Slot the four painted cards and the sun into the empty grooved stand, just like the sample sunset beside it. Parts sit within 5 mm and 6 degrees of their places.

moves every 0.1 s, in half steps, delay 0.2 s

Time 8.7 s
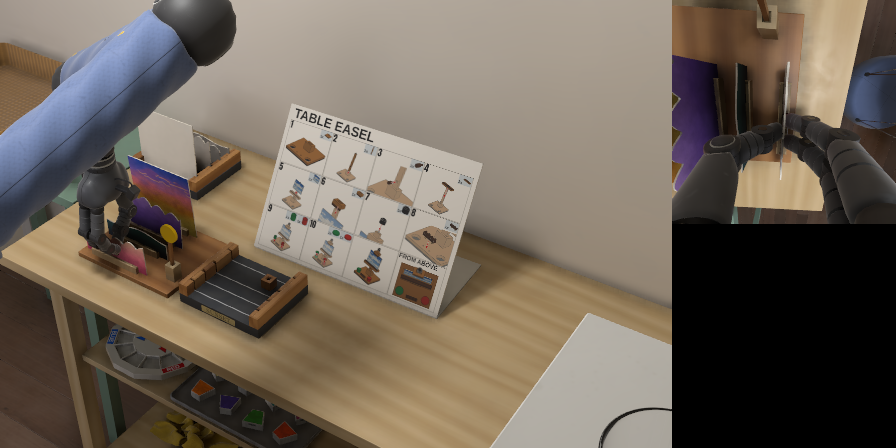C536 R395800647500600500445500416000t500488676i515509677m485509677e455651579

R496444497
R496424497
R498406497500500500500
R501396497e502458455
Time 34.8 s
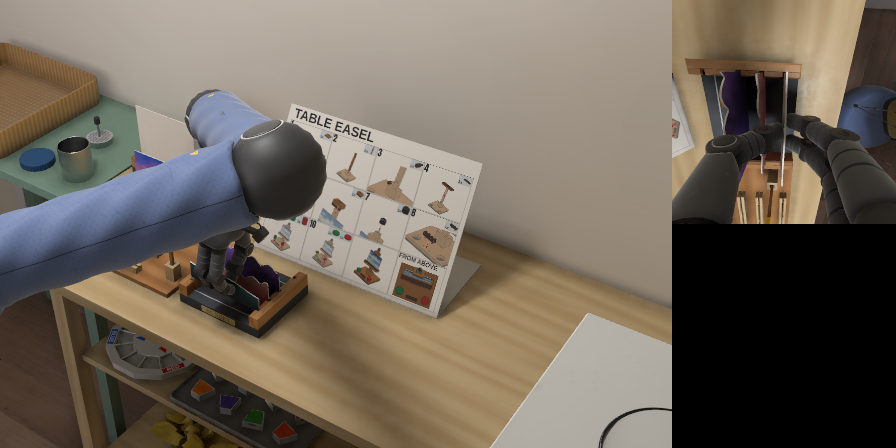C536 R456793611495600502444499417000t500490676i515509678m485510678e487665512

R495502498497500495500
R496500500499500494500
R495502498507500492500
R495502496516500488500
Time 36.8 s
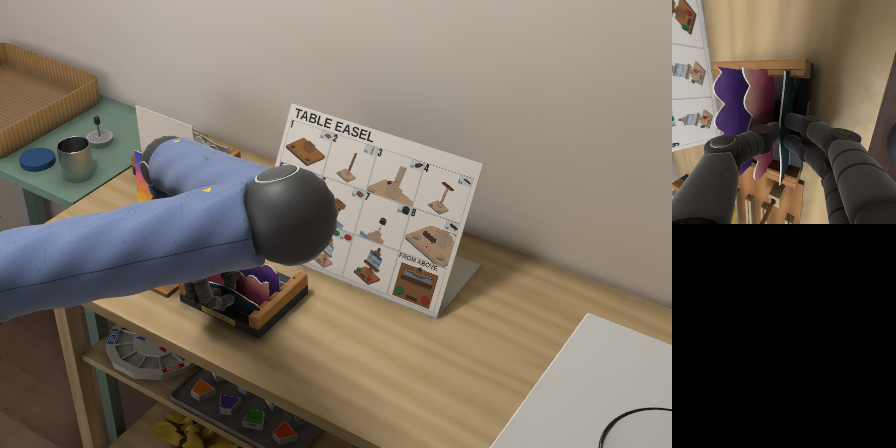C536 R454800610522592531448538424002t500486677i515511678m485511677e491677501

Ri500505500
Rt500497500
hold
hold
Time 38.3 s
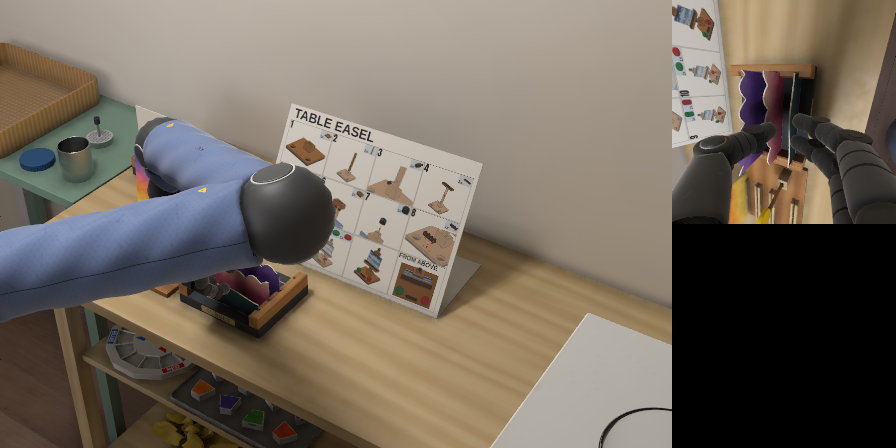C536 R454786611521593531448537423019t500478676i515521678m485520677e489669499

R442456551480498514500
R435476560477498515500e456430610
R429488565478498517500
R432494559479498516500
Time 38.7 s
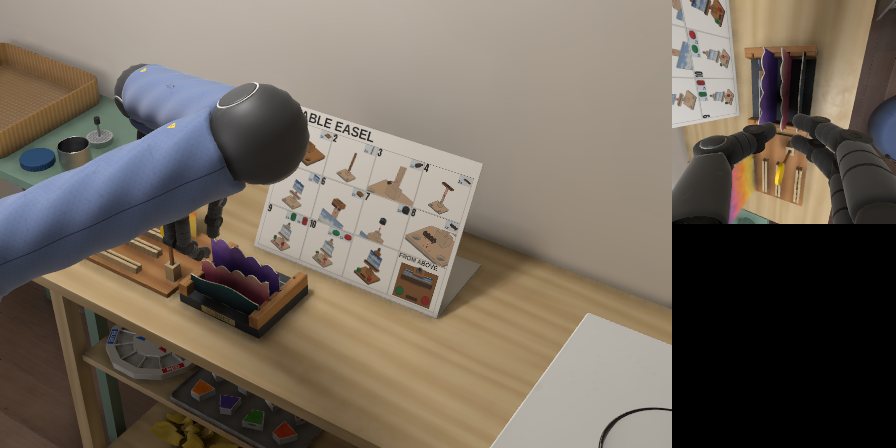C536 R443774620514597519446523419019t500478676i515521678m485520677e478648520

R441496550481498515500
R454496537486498512500
R468498525492500509500
R482498513496500505500
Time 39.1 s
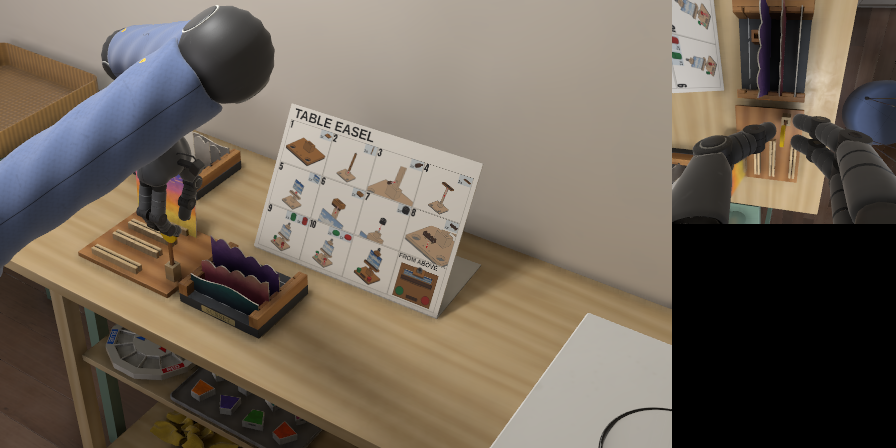C536 R429773632503600503445504417019t500478676i515521678m485520677e469640540

hold
hold
R498506497
R499516498
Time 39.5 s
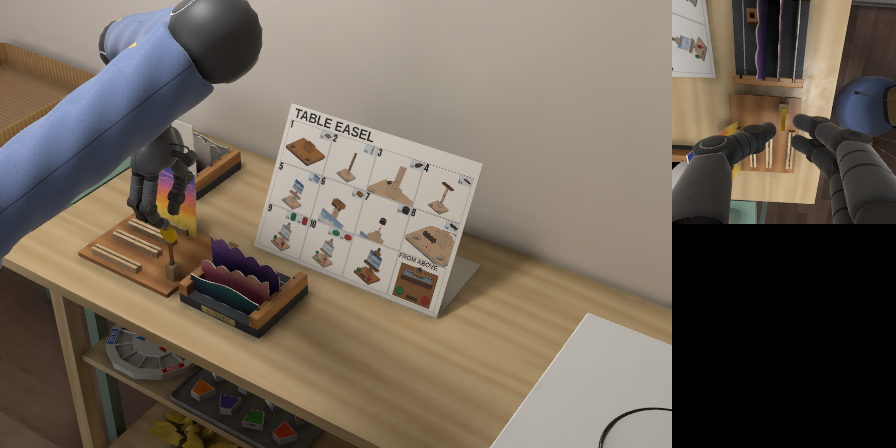C536 R426773635500600500445500416019t500478676i515521678m485520677e467639544

R499524498
R497526499
R496526497
R496526497
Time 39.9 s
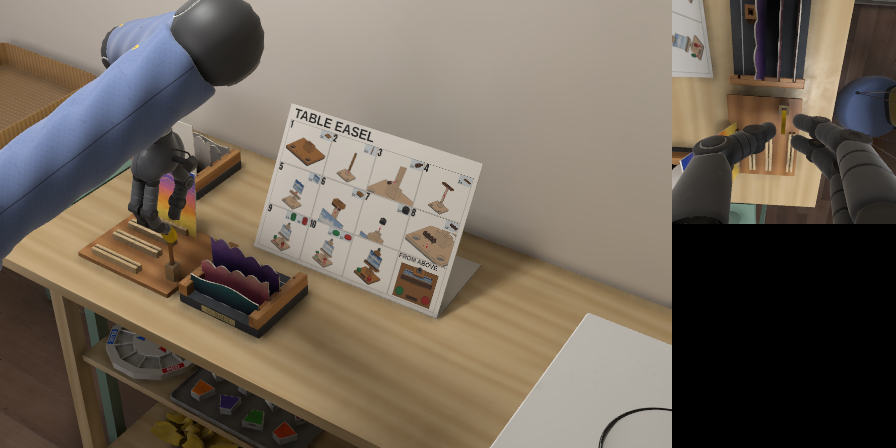C536 R426777635500600500445500416019t500478676i515521678m485520677e468641545

R499522498
R499516498
hold
hold
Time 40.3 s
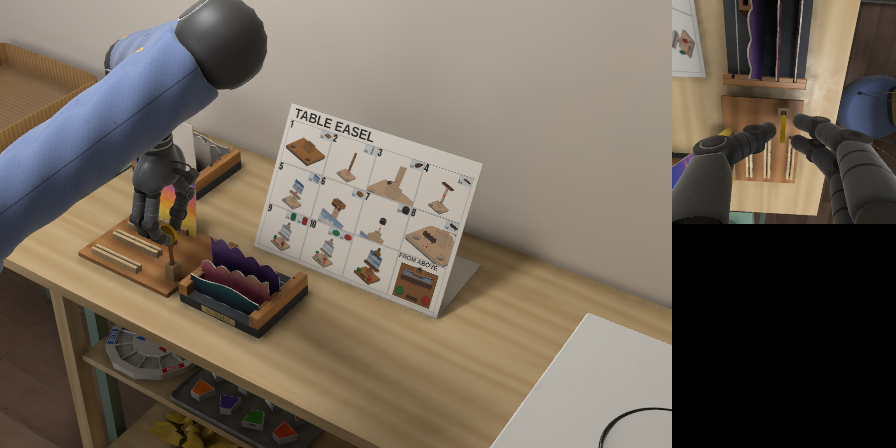C536 R426783635500600500445500416019t500478676i515521678m485520677e468644548

Rt500504500i500497500m500497500
Rt500505500i500496500
R497498499i500496500m500496500
Rt500505500i500496500m500496500
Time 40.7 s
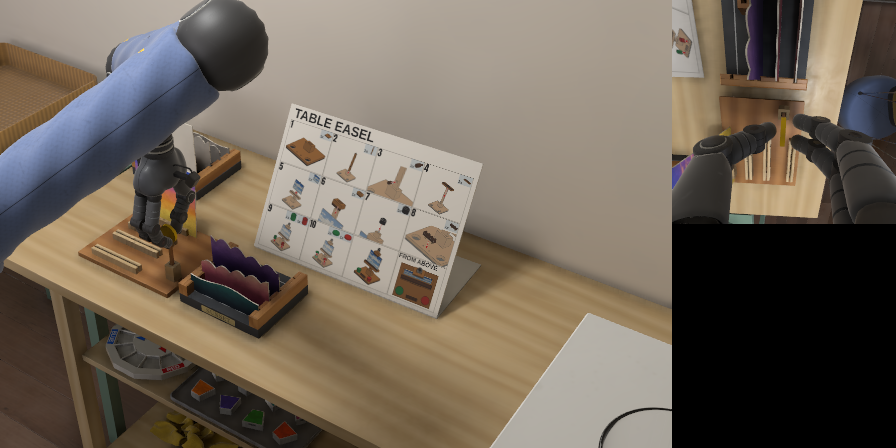C536 R426784635500600500445500416016t500480676i515519678m485519677e469644548

Rt500505500i500496500
Rt500505500i500496500m500496500
Rt500505500i500496500m500496500
Rt500499500i500495500
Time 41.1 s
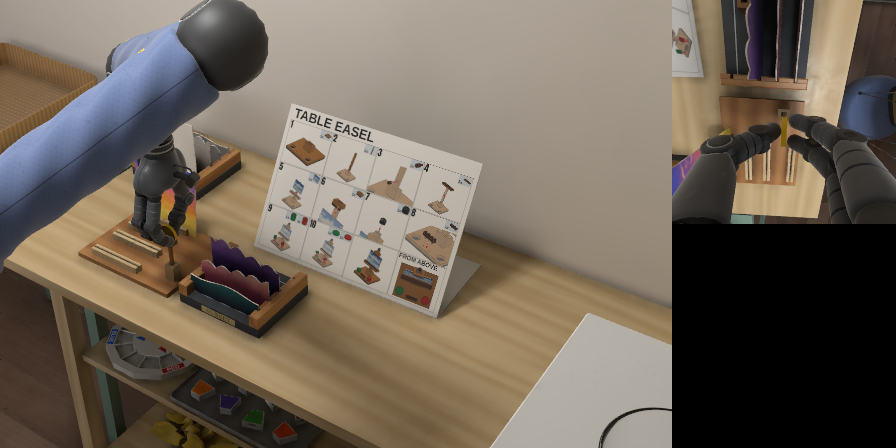C536 R426784635500600500445500416007t500486676i515515678m485515678e468644548

Rt500502499i500499500m500501500
Rt500505498i500498499m500498499
Rt500509496i500497498m500496498
Ri500495498m500495498
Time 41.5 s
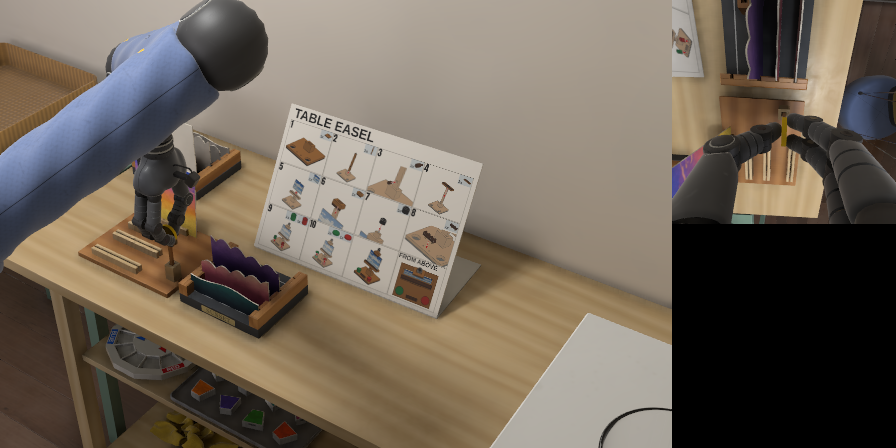C536 R426784635500600500445500416004t500486677i515512678m485513678e468644548

Rt500508497i500494498m500495498
hold
hold
R496482497e507506492
R496466497
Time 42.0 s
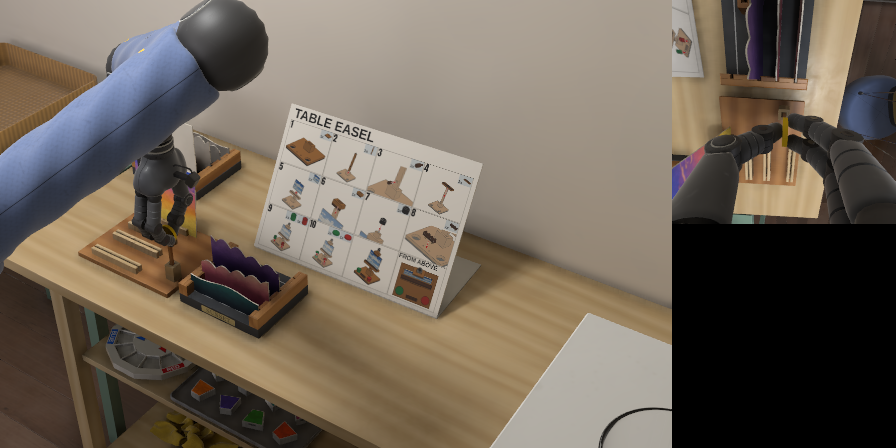C536 R426784635500600500445500416002t500488676i515512678m485513677e468644548

R498452497
R497440499
R500424500
R503412498
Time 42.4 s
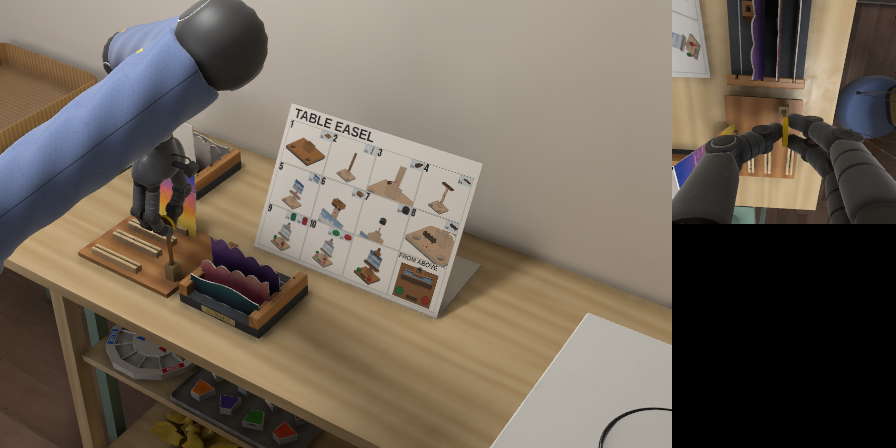C536 R426775635500600500445500416002t500489676i515513678m485513677e468641544

R518406495498500501500
R539408492e499478457
R563426490498500501500e508490457
R582450486497500502500e511500462
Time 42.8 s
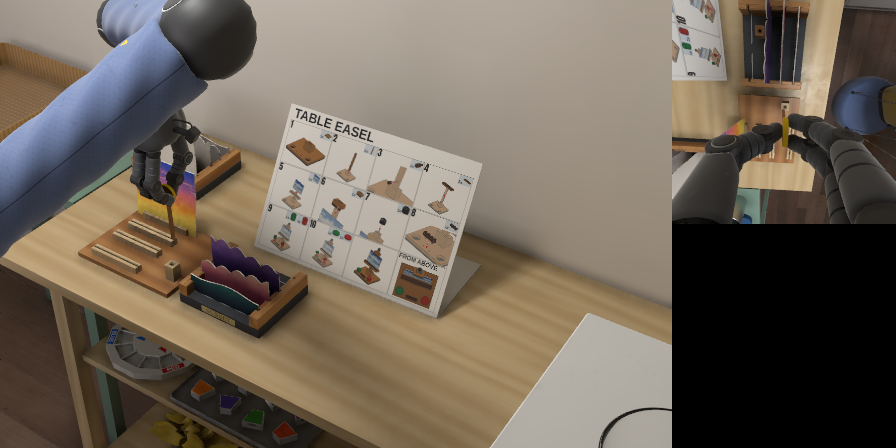C536 R431755634500600500445500416002t500489676i515513678m485513677e466633534

R594474484496500500500e513508470
R599492483496500500500
R592510485
R585528484497500499500
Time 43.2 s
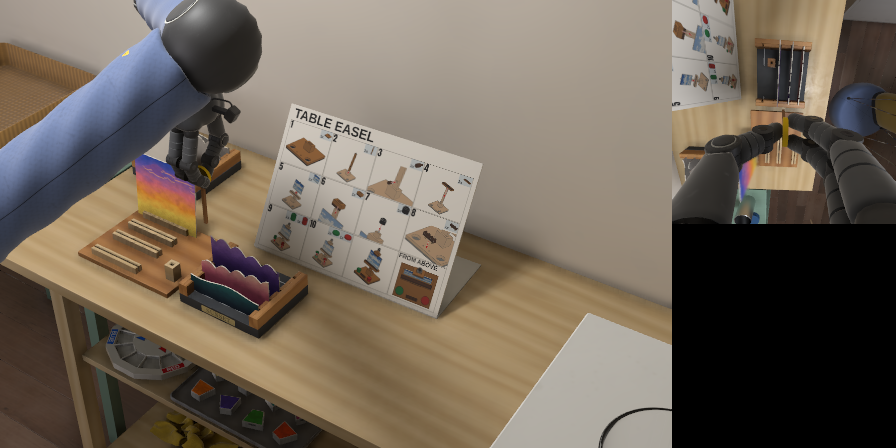C536 R451749631497600498445497416002t500489676i515513678m485513677e469634526

R568546487
R553560488498500497500
R533564493
R518562495499500498500e520538514
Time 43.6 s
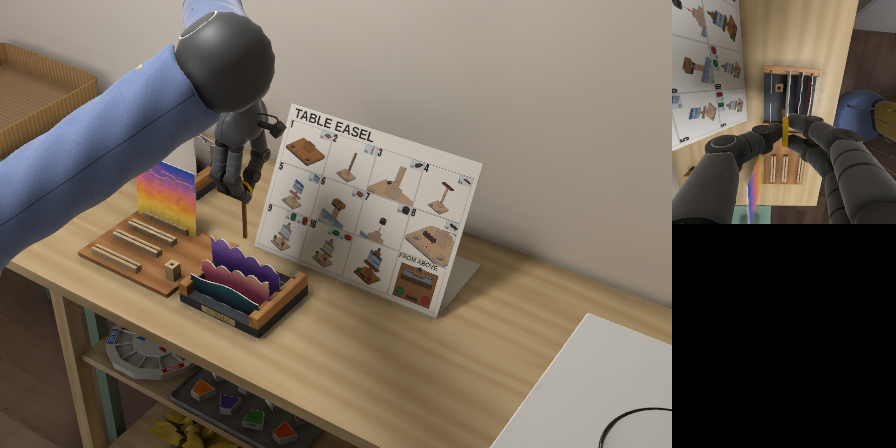C536 R467758629497600496445495416002t500489676i515513678m485513677e473640525

R505548497
R501532497
R496512497
R496502497
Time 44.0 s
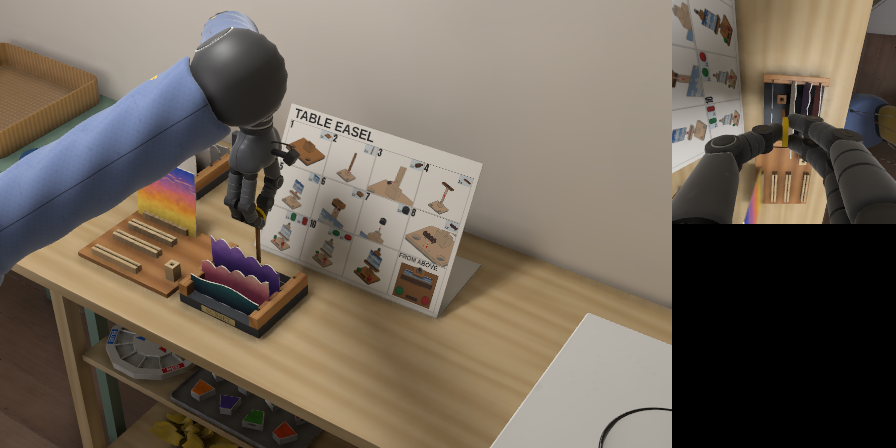C536 R469769628497600496445495416002t500489676i515513678m485513677e475645527

hold
hold
R510502494502502499500
R519506489502504499500
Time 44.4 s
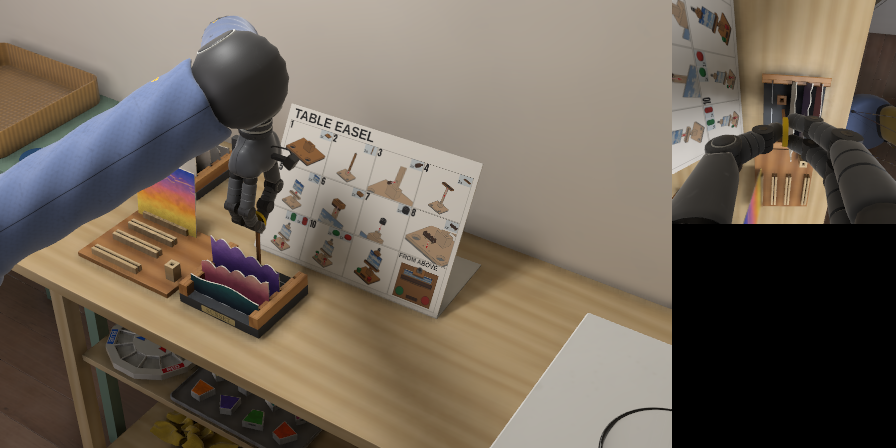C536 R469770628497600496445495416002t500489676i515513678m485513677e476646527

R518512487501504497500
R510516490
R502516495
R499512498
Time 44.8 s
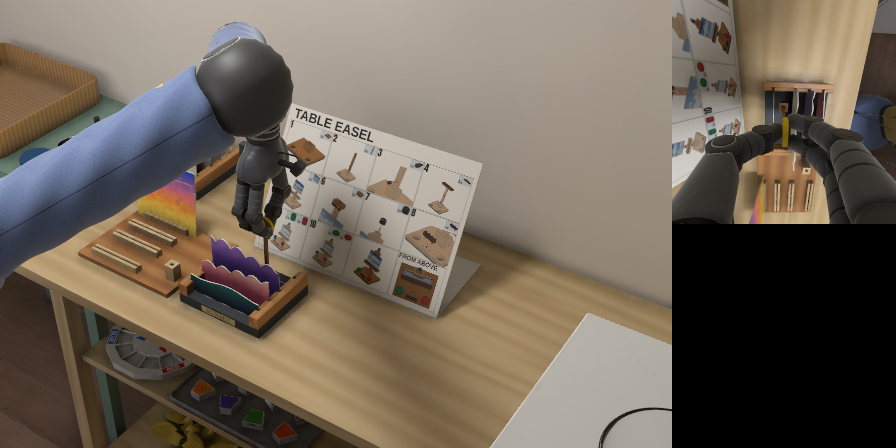C536 R473774626498600497443496418002t500489676i515513678m485513677e477648525

R497512499
R496512497
R498512497
R499512498
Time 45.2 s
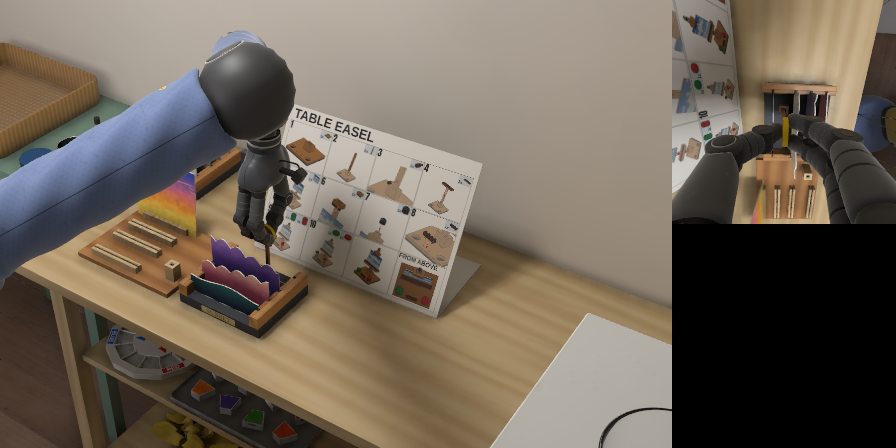C536 R473777626499600496443496418002t500489676i515513678m485513677e478649526

R497514499
R497512499
R497506499t500507497i500493497
hold
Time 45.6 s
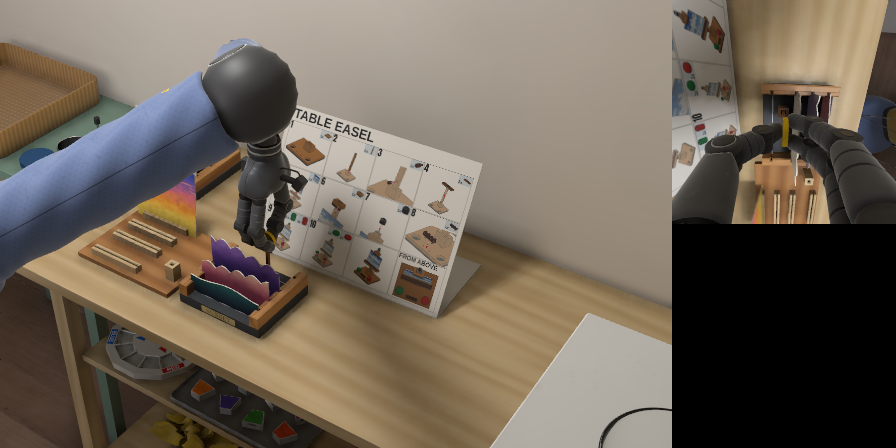C536 R474781626498600496443496418002t500489676i515513678m485513677e479651527

hold
Rt500505498i500495498m500496499
Rt500502499i500498499m500499499
Rt500499500i500501500m500501500
Rt500498500i500502500m500502500
Rt500497500i500503500m500503500
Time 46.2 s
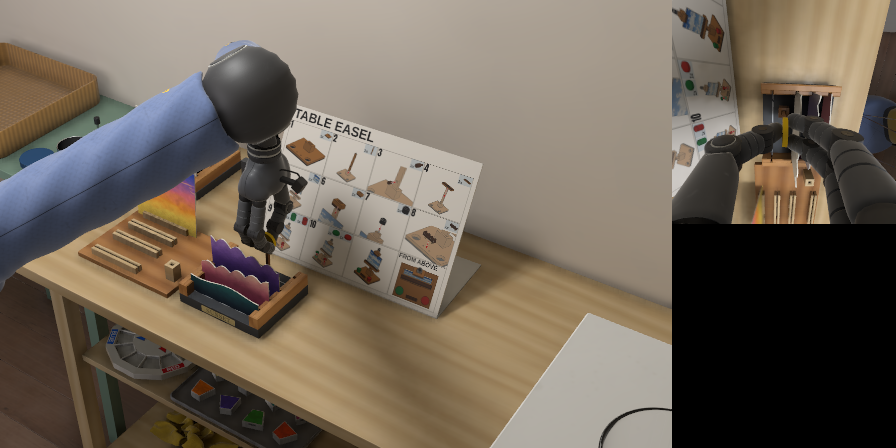C536 R473781626498600497443496418003t500488677i515513678m485514677e479651527

hold
Rt500497500i500501500m500501500
Rm500499500
hold
